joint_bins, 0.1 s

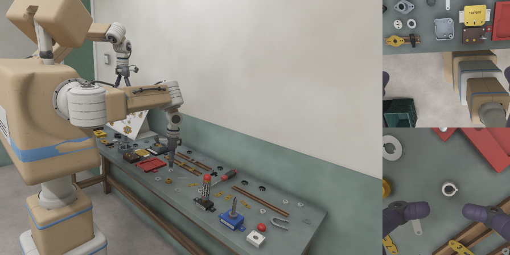R joints 93 -3 -118 56 -67 17 108, 467 -116 43, 0 0 -100, 73 69 0, 32, tips 0 -25 130, 0 24 131. L joints 136 17 -115 88 -84 43 -117, 400 206 326, 0 0 -100, 0 -100 0, 126, tips 0 75 146, 0 -74 147. Torso joints 552. Base. Camera -206 -851 569, 69 65 -32, 70 -71 7

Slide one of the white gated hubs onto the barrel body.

122 126 134 120 124 122 151 50 128 128 128 128 128 128 128 128 128 128 128 128 128 255 128 128 128 128 128 128 128 128 128 128
